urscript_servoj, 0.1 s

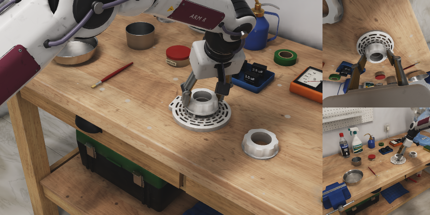R joints 11 57 62 27 54 -80, 738 -34 55, 23 33 -91, -81 58 0, 72. Camera -15 -525 685, 62 51 -60, 63 -78 0
servoj([0.1906, 0.9983, 1.0763, 0.4750, 0.9426, -1.4007])
rq_move(127)

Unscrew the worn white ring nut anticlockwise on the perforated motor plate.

servoj([0.1881, 1.0006, 1.0697, 0.4665, 0.9471, -1.3963])
rq_move(103)
